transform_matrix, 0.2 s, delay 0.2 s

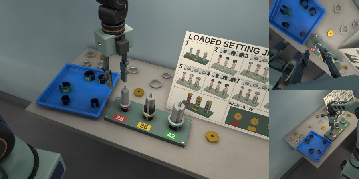R 386 -168 174, 0 -1 -100, 76 -65 1, 44. Base. Camera -133 -333 653, 70 14 -70, 22 -98 2
matrix: 0.649 0.761 0.002 0.386 0.761 -0.649 -0.013 -0.168 -0.009 0.010 -1.000 0.174; gripper: 0.044
base: 0.000 0.000 0.000

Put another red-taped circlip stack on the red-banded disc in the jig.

matrix: 0.400 0.917 0.006 0.394 0.917 -0.400 -0.008 -0.093 -0.005 0.008 -1.000 0.132
